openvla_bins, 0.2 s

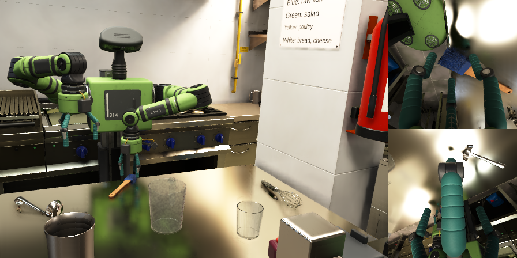R -355 37 992, -4 97 24, -92 6 -40, 102. L -254 177 1345, -4 97 24, 73 19 -66, 62. Camera 538, 4 -97 -24

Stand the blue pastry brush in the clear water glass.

128 128 128 128 128 128 255 128 134 130 128 128 128 154
